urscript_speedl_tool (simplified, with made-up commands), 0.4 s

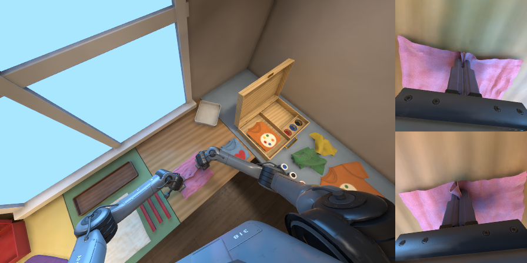R 29 952 152, 0 100 0, 64 0 -77, 5. L -117 952 30, 0 100 0, -64 0 77, 3. Base. Head -25 67. Camera 965, 0 92 40, 100 0 0

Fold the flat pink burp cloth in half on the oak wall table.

right: speedl(in_tool([0.001, 0.000, -0.008, 0.00, 0.00, 0.00]), a=5)
right: rq_move(237)
left: speedl(in_tool([0.000, 0.000, -0.009, 0.00, 0.00, 0.00]), a=5)
left: rq_move(255)
set_base([0.000, 0.000, 0.000])
set_head([0.00, 0.00])
